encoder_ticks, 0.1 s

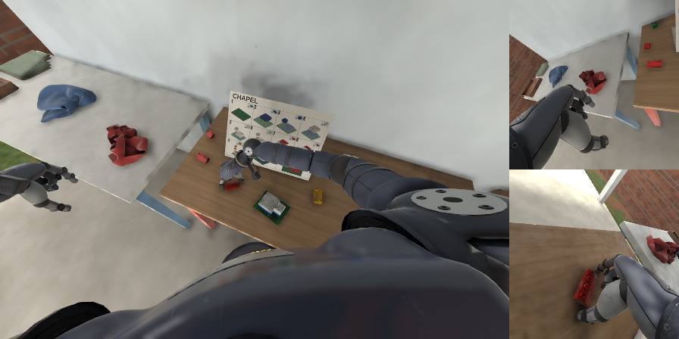R joints 39 25 -67 80 75 -54 -53, 458 -18 14, -1 1 -100, -1 100 1, 54, tips 15 0 125, 15 94 126, 6 43 74, -10 41 66, -21 39 60. L joints -7 58 26 137 58 -92 27, 398 369 318, 0 1 -100, -100 0 0, 40, tips 15 -9 124, 15 -84 126, 6 -43 74, -10 -40 66, -21 -39 59. Torso joints 811. Base. Head -17 60. Camera 114 -19 706, 48 -15 -87, -29 -96 0
2488,2328,1287,2959,2902,1436,1449,54,15,0,125,15,94,126,6,43,74,-10,41,66,-21,39,60,1968,2706,2345,3604,2711,999,2355,40,15,-9,124,15,-84,126,6,-43,74,-10,-40,66,-21,-39,59,811,0,0,2048,1853,2732

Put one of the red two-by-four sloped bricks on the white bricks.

2487,2328,1287,2958,2902,1437,1449,51,15,3,125,15,91,126,6,43,74,-10,41,65,-21,39,60,1969,2707,2344,3604,2711,999,2355,40,15,-9,125,15,-85,126,6,-43,74,-10,-40,65,-21,-39,58,811,0,0,2048,1855,2731
